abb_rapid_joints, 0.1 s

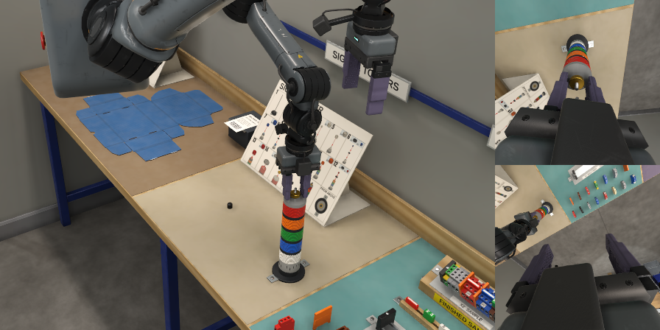R joints -34 136 45 112 -75 34 147, 446 -295 644, 0 0 -100, 0 -100 0, 94. L joints 76 -5 -112 71 -66 -6 76, 430 -60 262, -1 0 -100, -100 2 1, 33. Torso joints 735. Base. Camera -47 -1212 1160, 24 80 -55, 96 -27 3
T_ROB_R: MoveAbsJ [-33.8,136.5,44.6,111.9,-74.7,34.1,147.1], vmax, fine, tool0;
T_ROB_R: g_MoveTo 94.0;
T_ROB_L: MoveAbsJ [76.2,-4.9,-112.0,70.6,-66.2,-6.0,75.9], vmax, fine, tool0;
T_ROB_L: g_MoveTo 32.9;
Set_torso [735.2];
Set_base [0.0,0.0,0.0];

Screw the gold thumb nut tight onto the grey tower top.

T_ROB_L: g_MoveTo 12.6;
Set_base [0.0,0.1,0.0];
